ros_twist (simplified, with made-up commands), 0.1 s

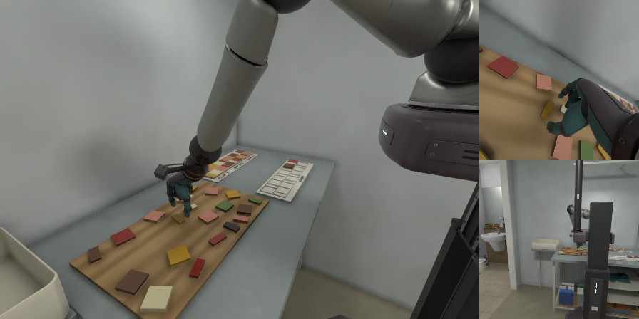R 620 147 853, 0 0 -100, 97 -26 0, 39, tips 15 10 124, 15 84 125, 6 43 75, -10 40 66, -21 39 59. Base. Camera 211 548 1212, 44 -83 -35, -88 -48 2

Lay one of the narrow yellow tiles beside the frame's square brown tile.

twist: {linear: {x: 0.006, y: 0.009, z: -0.026}, angular: {x: 0.00, y: 0.00, z: 0.00}}
gripper: {position: 0.039}
thumb: {thumb_x: 0.000, thumb_y: 0.000, thumb_z: 0.000}
index: {index_x: 0.000, index_y: 0.000, index_z: 0.000}
middle: {middle_x: 0.000, middle_y: 0.000, middle_z: 0.000}
ring: {ring_x: 0.000, ring_y: 0.000, ring_z: 0.000}
little: {little_x: 0.000, little_y: 0.000, little_z: 0.000}
cmd_vel: {linear: {x: 0.000, y: 0.000}, angular: {z: 0.00}}
